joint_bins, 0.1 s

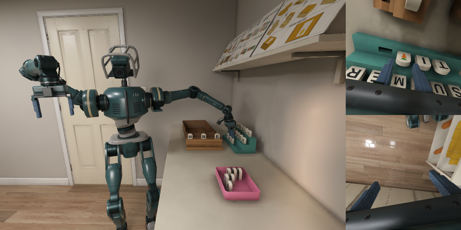R joints -14 130 33 108 -49 90 -146, 372 -303 1187, 0 0 -100, 0 100 0, 110. L joints 58 106 -91 72 -79 53 -144, 208 759 887, 7 21 -98, -94 34 0, 41. Torso joints 408. Base. Camera 1163 -29 1315, -93 30 -21, 32 95 -2

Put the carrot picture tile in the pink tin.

128 128 128 128 128 128 128 255 127 125 123 125 131 122 126 95 128 128 128 128
